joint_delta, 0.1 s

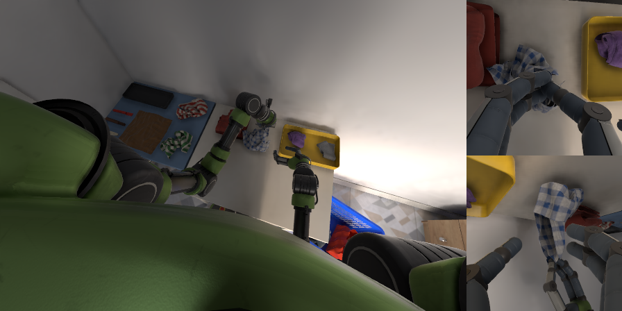R joints -8 -27 127 -14 -37 -99, 467 -113 911, 58 58 -58, -71 71 0, 51, tips 0 -35 146, 12 33 146, -12 33 146. L joints -18 12 109 36 -89 107, 564 3 951, 35 -7 -93, -6 -100 5, 0, tips 0 5 144, 12 -2 147, -12 -3 147. Torso joints 629. Base. Camera 88 18 1610, 37 12 -92, 31 -95 0

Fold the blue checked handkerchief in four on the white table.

R500500500500500500501t500500500i500501500m500500500 L498487541481531570501t500471481i500525485m500524486 B500500500
